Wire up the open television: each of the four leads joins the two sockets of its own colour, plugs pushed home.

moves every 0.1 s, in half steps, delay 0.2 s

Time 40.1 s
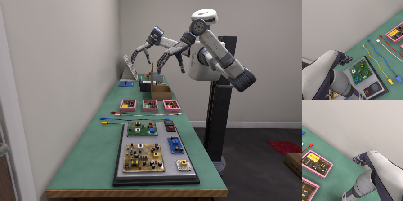C518 R482539585500600500400500497096t515488623i521606624m504606625r487607622l472604602e507499670 L522536480500600500600500503096t515512623i521394624m504394625r487393622l472396602e606544473

hold
Rm500498500
Ri498500500m500481499r500489501l500498501
Ri496500500m500456485r500458494l502476507
Ri495500500m502445462r502437467l506446496
Rm502460457r503451448l507440468
Ri498500500m502484470l505463455
Rl501490466
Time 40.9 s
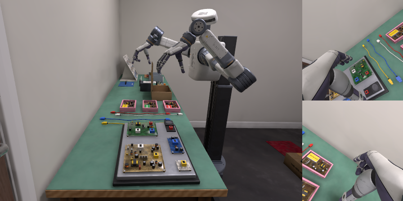C518 R482539585500600500400500497080t515488623i517606624m504560608r488561613l474575609e507499670 L522536480500600500600500503096t515512623i521394624m504394625r487393622l472396602e606544473

Rm500499494l500500486
Rm500500495r500500495l500501494
Lm500502500
Li498500500m500519499r500511501l500502501
Li496500500m500544485r500542494l502524507
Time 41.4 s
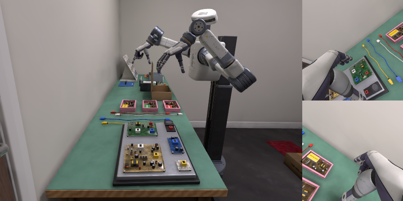C518 R482539585500600500400500497072t515488623i515605624m506544575r490540568l479539561e507499670 L522536480500600500600500503096t515512623i521394624m504394625r487393622l472396602e606544473

Li495500500m502554462r502563467l506554496
Lm502540457r503550448l507560468
Li498500500m502517470l505537455
Ll501510466
Lm500501494l500500486
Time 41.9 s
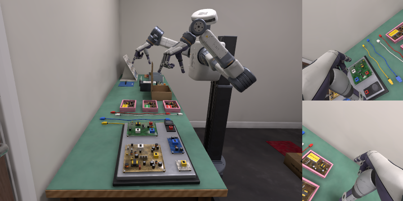C518 R482539585500600500400500497072t515488623i515606624m506544574r490540566l479539560e507499670 L522536480500600500600500503072t515512623i516396624m506455585r490460580l478459586e606544473

Lm500500495r500499495l500499494
R500496500 L500496500
R500486500e500486500 L500486500r500500498e500486500
R500472500e500472500 L500472500r500500499e500472500
R500460500e500458500 L500460500e500460500
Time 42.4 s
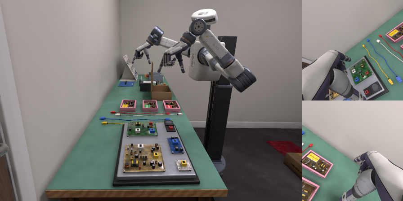C518 R482539585500600500400500497072t515488623i515606624m506544574r490540566l479539560e507499670 L522536480500600500600500503072t515512623i515394624m506457574r490460567l479461560e606544473

R500450500e500454500 L500450500e497454499
R500442500e502446499 L500442500e495446498
R500446500e502450499 L500446500e497448499
R500452500e500452500 L500452500e500452500
R500456500e500456500 L500456500e501456502
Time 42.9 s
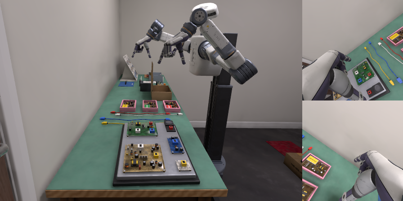C518 R482527585500600500400500497072t515488623i515606624m506544574r490540566l479539560e507490670 L522524480500600500600500503072t515512623i515394624m506457574r490460566l479461560e605534473

R500454500e500454500 L500456500e501454502
R500454500e500452500 L500454500e503454501
R500452500e500452500 L500452500e500452500
R500454500e500452500 L500452500e500454500
R500450500e500452500 L500452500e500452500
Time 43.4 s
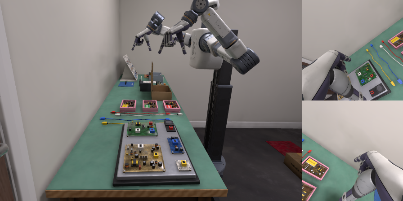C518 R482516585500600500400500497072t515488623i515606624m506544574r490540566l479539560e507478669 L522513480500600500600500503072t515512623i515394624m506457574r490460566l479461560e605522473

R500450500e500450500 L500452500e500450500
R500452500e500452500 L500452500e502452499
R500458500e500454500 L500456500e502454499
R500466500e498462501 L500464500e505462502
R500476500e498472501 L500478500e505472502
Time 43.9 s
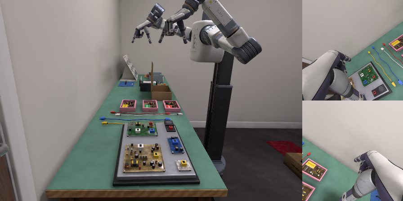C518 R482504585500600500400500497072t515488623i515606624m506544574r490540566l479539560e507466669 L522501480500600500600500503072t515512623i515394624m506457574r490460566l479461560e605510473

hold
hold
hold
hold
hold
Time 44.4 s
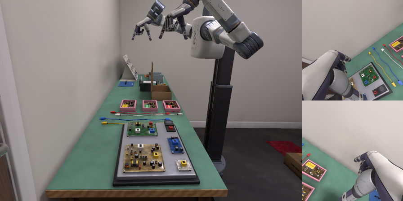C518 R482500585500600500400500497072t515488623i515606624m506544574r490540566l479539560e507460670 L522497480500600500600500503072t515512623i515394624m506457574r490460566l479461560e606505473

hold
B500502499
R500500500 B500507498
B500514496
B500521495
B500527493
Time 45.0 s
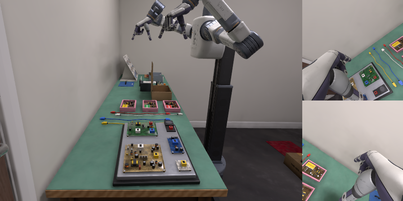C518 R482500585500600500400500497072t515488623i515606624m506544574r490540566l479539560e507460669 L522497479500600500600500503072t515512623i515394624m506457574r490460566l479461560e606504472

B500533491
B500539489
B499545488
B498550486
B498555485
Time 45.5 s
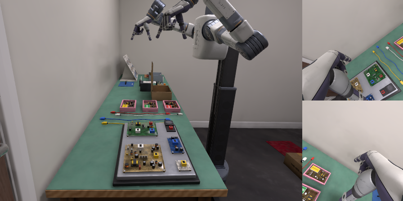C518 R482500572500600500400500500072t515488623i515606624m506544574r490540566l479539560e509460657 L518497465500600500600500500072t515512623i515394624m506457574r490460566l479461560e602504457

B498558484
B496562483
B495566482
B495569481
B493571480
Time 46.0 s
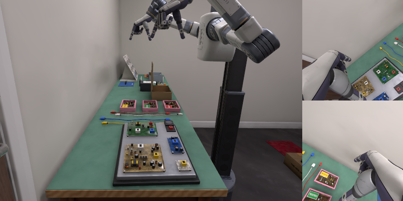C518 R482500549500600500400500506072t515488623i515606624m506544574r490540566l479539560e513460633 L512497441500600500600500494072t515512623i515394624m506457574r490460566l479461560e595504429

B491574480
B491576479
L501500497 B490575479
B488574479
B487575480
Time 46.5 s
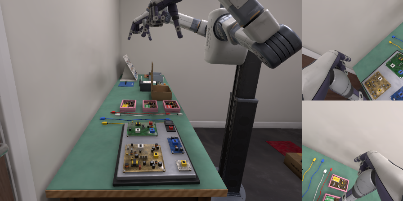C518 R482500523500600500401500513072t515488623i515606624m506544574r490540566l479539560e519460602 L505497412500600500599500487072t515512623i515394624m506457574r490460566l479461560e586504392

B487573480
B486571480
B484571480
B484568481
B484564482
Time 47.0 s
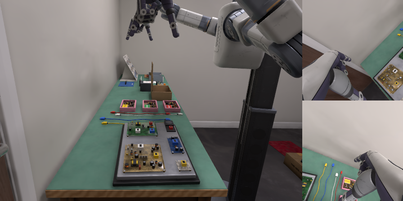C518 R483500490500600500402500521072t515488623i515606624m506544574r490540566l479539560e526460570 L497497378500600500598500479072t515512623i515394624m506457574r490460566l479461560e577504355

B484560483
B485556484
B486550486
B486546487
B487542488
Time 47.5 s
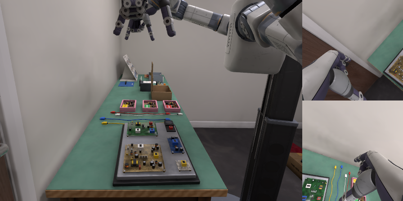C518 R485500465500600500404500527072t515488623i515606624m506544574r490540566l479539560e533460541 L492497353500600500596500473072t515512623i515394624m506457574r490460566l479461560e570504324

B488535489
B490530491
B492524493
B494518495
B496512497
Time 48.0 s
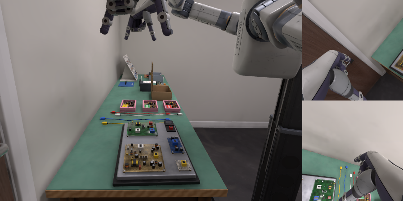C518 R486500450500600500405500531072t515488623i515606624m506544574r490540566l479539560e537460522 L489497337500600500595500470072t515512623i515394624m506457574r490460566l479461560e565504304

hold
hold
hold
hold
hold
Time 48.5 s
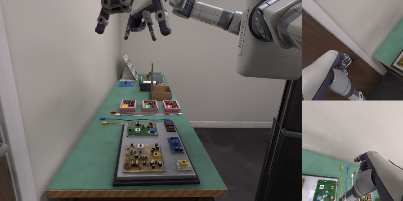C518 R486500447500600500405500531072t515488623i515606624m506544574r490540566l479539560e538460517 L488497334500600500595500469072t515512623i515394624m506457574r490460566l479461560e564504298

hold
hold
hold
hold
hold
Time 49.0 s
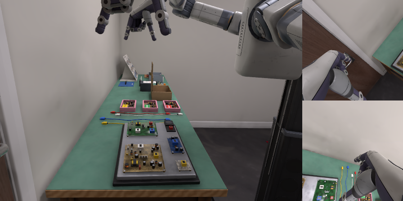C518 R486500447500600500405500531072t515488623i515606624m506544574r490540566l479539560e538460517 L488497334500600500595500469072t515512623i515394624m506457574r490460566l479461560e564504299

hold
R503504497497500499500
R505508491495498493500
R510514487492496490500e499506503
R515518483486494486500e500506504
R519522479482494483500e501508508
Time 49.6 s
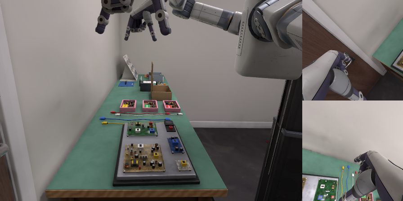C518 R487501446501600499405502531072t515488623i515606624m506544574r490540566l479539560e538461518 L488497334500600500595500469072t515512623i515394624m506457574r490460566l479461560e564504299

R523526471478492479500e499516509
R529526464475492476500e498522510
R535526459470492474500e498522512
R540522455466494471500e499524513
R543518452460494467500e500528515
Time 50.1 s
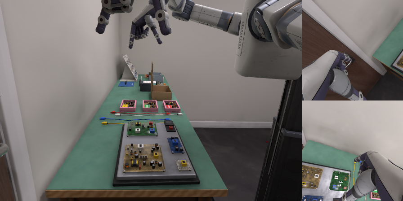C518 R492506439517597484405520524072t515488623i515606624m506544574r490540566l479539560e538464519 L488497334500600500595500469072t515512623i515394624m506457574r490460566l479461560e564504299

R548510448455494464500e500532515
R549502445452496462500e503528518
R548490443448498459500e503530518
R545476442445502456500e503534518
R540462445440506454500e504540520
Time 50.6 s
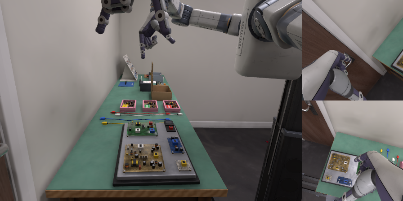C518 R503509427540581458413548509072t515488623i515606624m506544574r490540566l479539560e538471523 L488497334500600500595500469072t515512623i515394624m506457574r490460566l479461560e564505299

R531448448436510451500e502546516
R518436456435516447500e507544521
R503426464434520445500e508542520
R484420476435526442500e508544518
R461414490435530438500e510552520
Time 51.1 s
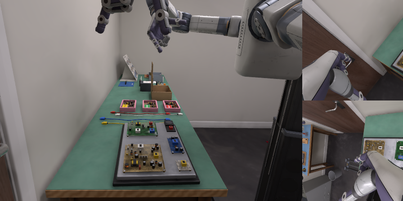C518 R513499412560532427436575480072t515488623i515606624m506544574r490540566l479539560e538480527 L488497334500600500595500469072t515512623i515394624m506457574r490460566l479461560e564504299

R443416504436534434500e512554519
R424426521436538429500e515554520
R405438537442542427500e513546516
R390458552444544422500e515548515
R379478563446544416500e518548517
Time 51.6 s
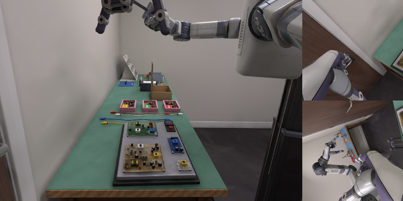C518 R503474409532454417471578445072t515488623i515606624m506544574r490540566l479539560e541491531 L488497334500600500595500469072t515512623i515394624m506457574r490460566l479461560e564504299

R376502573450542410500e515548511
R379524578452540405500e517548510
R388548579452536401500e516546507
R399570576454532398500
R417592567455526397500
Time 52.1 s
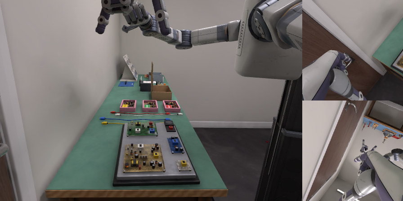C518 R474468424467425443494562421072t515488623i515606624m506544574r490540566l479539560e544502534 L488497334500600500595500469072t515512623i515394624m506457574r490460566l479461560e564505299

R434606560456520395500e513538501
R455618549458516394500
R478628541460514393500e513532501
R499638535464514392500e515536500
R519648535469512389500e518536501
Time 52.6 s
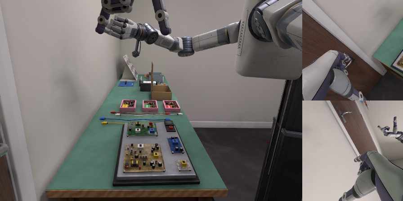C518 R451490443407470481512523403072t515488623i515606624m506544574r490540566l479539560e548511535 L488497334500600500595500469072t515512623i515394624m506457574r490460566l479461560e564504299

R541650537478510390500e518528506
R561646542486506393500e519522509
R573634550496504402500e518516512
R580620558504502410500e517508515
R584600563508498419500e516504517
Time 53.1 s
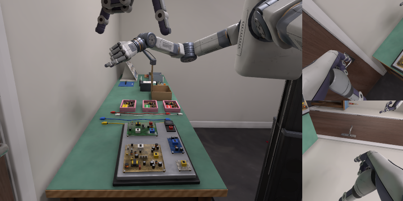C518 R456532453421560489503485401072t515488623i515606624m506544574r490540566l479539560e552518536 L488497334500600500595500469072t515512623i515394624m506457574r490460566l479461560e564504299

R588584565511496426500e516500517
R587568568512494434500e513500516
R585554569513494438500e512498514
R581540566511492443500
R577528561511492448500
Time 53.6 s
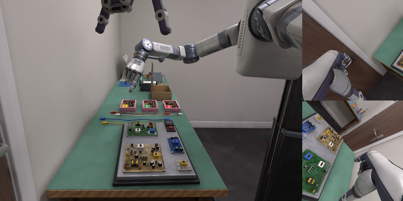C518 R479557468476597493496491400072t515488623i515606624m506544574r490540566l479539560e557520540 L488497334500600500595500469072t515512623i515394624m506457574r490460566l479461560e564504299

R571520557509492453500
R566512555506492456500
R557504550504492462500
R551500544503492466500
R544498538503492471500
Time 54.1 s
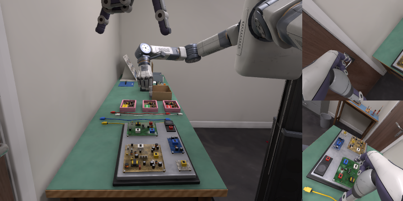C518 R500564483519598499500499400072t515488623i515606624m506544574r490540566l479539560e560519544 L488497334500600500595500469072t515512623i515394624m506457574r490460566l479461560e564504299

R540496533503492475500
R532496526502494480500
R524496521502496484500
R517496515500498489500
R511496511500498494500
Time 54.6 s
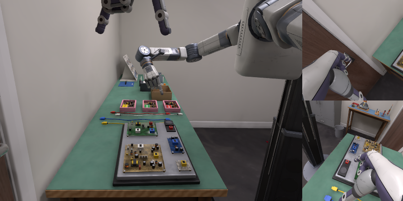C518 R512564492542591503506500400072t515488623i515606624m506544574r490540566l479539560e562519546 L488497334500600500595500469072t515512623i515394624m506457574r490460566l479461560e564504299

hold
hold
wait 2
L497502499
L494506496503498501500
L491514493504496500500
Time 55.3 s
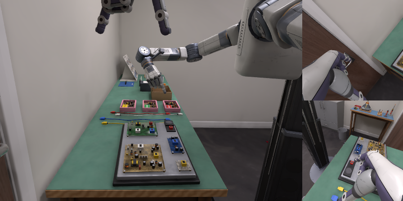C518 R515563495547588503508500400072t515488623i515606624m506544574r490540566l479539560e562519546 L488497334500600500595500469072t515512623i515394624m506457574r490460566l479461560e564504299

L485522489507492501500e504520505
L479528487508492503500e503528507
L472536485510490504500e504534509
L467544483512488504500e505540511
L463554483512486504500e504544514
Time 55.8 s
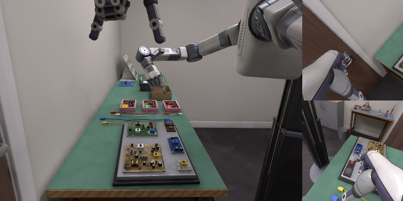C518 R515563495546589503507500400072t515488623i515606624m506544574r490540566l479539560e562519546 L485501332499600504596502473072t515512623i515394624m506457574r490460566l479461560e565508299

L460562486513486505500e502546516
L455574490515486505500e500554522
L449582497517486504500e496560528
L444592506517488504500e490564534
L441600520515488505500e488568540
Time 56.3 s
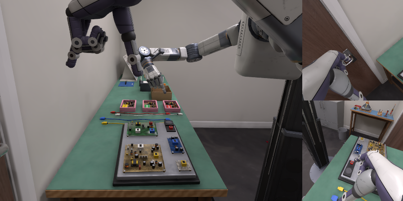C518 R515563495546588503508500400072t515488623i515606624m506544574r490540566l479539560e562519546 L475515329495599515598508484072t515512623i515394624m506457574r490460566l479461560e565518303

L437606535516490507500e484572545
L433608554514492507500e478570552
L431610574512498508500e471568560
L430610598509502507500e465566567
L432606619507508506500e458562571
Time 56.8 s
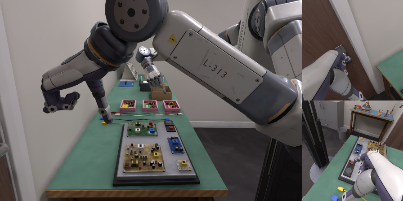C518 R515563495546588503508500400072t515488623i515606624m506544574r490540566l479539560e562519546 L460539336489596527599513494072t515512623i515394624m506457574r490460566l479461560e562534313

L436600639505514507500
L444596657500520506500
L454590672496526506500
L465582681492530506500e443528578
L474576688488536507500e441520578
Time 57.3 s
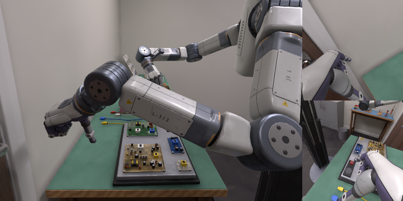C518 R515563495546588503508500400072t515488623i515606624m506544574r490540566l479539560e562519546 L444564366488593534598517487072t515512623i515394624m506457574r490460566l479461560e551548330

L485568690485540511500e441512576
L495558686482542514500e443506578
L504548682478544515500e443498578
L510538676477544518500e443492576
L515530667476544521500e446486574
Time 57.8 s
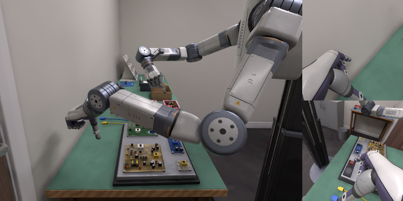C518 R515563495547588503508500400072t515488623i515606624m506544574r490540566l479539560e562519546 L439583411491596526587520456072t515512623i515394624m506457574r490460566l479461560e536553349

L517524657476544525500e449482571
L518518644475544528500e453476569
L520514628473542529500e456474566
L520508615474540530500e459472563
L517504603475538530500e463470557
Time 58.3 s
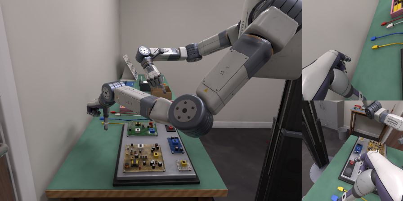C518 R515563495547588503508500400072t515488623i515606624m506544574r490540566l479539560e562519546 L442590451480597511561521423072t515512623i515394624m506457574r490460566l479461560e523549368

L513500590477534529500e468468552
L512498575477532529500e472468548
L510496565479530528500e474470543
L506496556481528527500e477472540
L503494549484524524500e481474534
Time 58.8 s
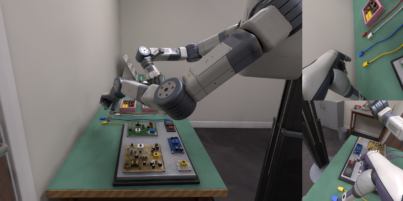C518 R515563495546588503508500400072t515488623i515606624m506544574r490540566l479539560e562519546 L445591475458591501529514405072t515512623i515394624m506457574r490460566l479461560e515541382

L501494539485520521500e484476530
L501496530488516518500e488480524
L500496522489514515500e491484519
L500496515491510510500e493488514
L500498511494506507500e495492509
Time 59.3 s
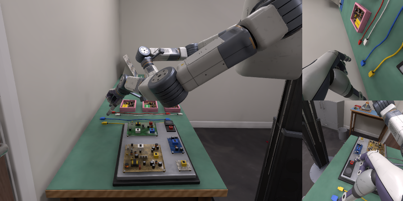C518 R515563495547588503508500400072t515488623i515606624m506544574r490540566l479539560e562519546 L446589485441581498509505401072t515512623i515394624m506457574r490460566l479461560e510535390

Le497496503
hold
hold
Rt500506502i500494502 L500498500t500494502i500506502
Rt500512501i500489501 L500496500t500488502i500511502
R500502500t500511501i500488501 L500494500t500489501i500512501
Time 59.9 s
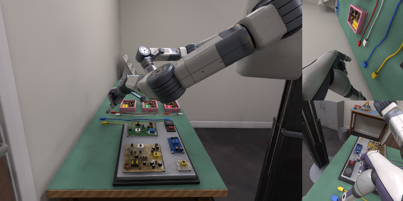C518 R515563495546588503508500400072t515488623i515606624m506544574r490540566l479539560e562519546 L445588488436576498503500400072t515512623i515394624m506457574r490460566l479461560e509534392

R500506500t500510499i500489496 L500494500t500489500i500511500
R500512500t500509494i500488488 Lt500491499i500510499
R500516500t500511488i501487483 L500496500t500490500i500511500
R500520500t501511484i501490487 Lt500488500i500512500
R500524500t501510488i501490494 L500500500t500489500i500512500
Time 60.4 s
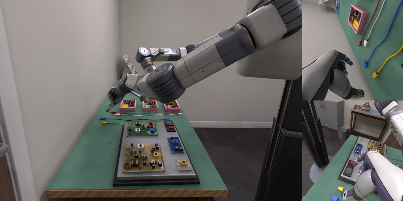C518 R515564495546588503507500400046t515504623i515586621m506544574r490540566l479539560e562519546 L445587488436577498503500400046t515496625i515412625m506457574r490460566l479461560e509533392

R500528500t501512493i501490499 Lt500490500i500512500
R500532500t500510498i501489500 L500504500t500491500i500512500
R500536500t501511499i501495500 L500506500t500491500i500507500
R499538498i501496500 L500508500t500490500i500506500
R500540500502500499500i500498500 L500510500t500498499i500505499l500500499
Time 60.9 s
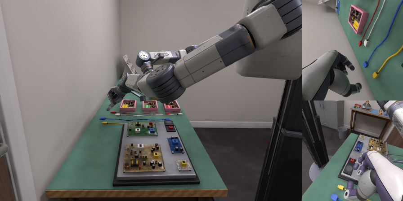C518 R515570495547588503507500400018t517523607i517568608m506544574r490540566l479539560e562522545 L445587488436577498503500400021t515480625i516431626m506457574r490460566l479461560e509533392

R500544500t499494500i500496499l500500499 L500512500t500494498i501510498m500500498r500499498l500500498
R500546500t500498500i500499500 L500514500t500499500i500502500m500500501r500499500l501500500
R502548499i500499499 L500514500t500494499i500503499m500499500r500500499l501500500
R500548500t500504499i500497499m500500499r500501498l501500499 L500516500t500499501i499496501m500500501r500500501l500500501
R500548500t500500499i500499500m500500501r500501500l501500500 L500516500
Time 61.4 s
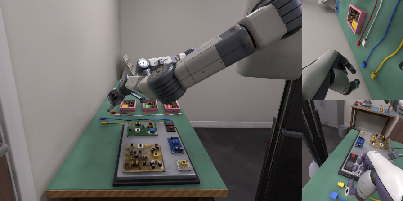C518 R515580495547588504508500400013t517526607i518563608m506544574r490540566l478539559e562526542 L445590488436577498503500400007t515471624i516441625m506457573r490459565l479461559e510534393

R500548500t500502499i500498499m500500499r500500499 L500518500502500499500
R500548500t500502500i500502500m500500501r500500501l500500501 L500518500
R500546500 L500520500
R500544500t500501501 L500520500
R500542500 L500520500
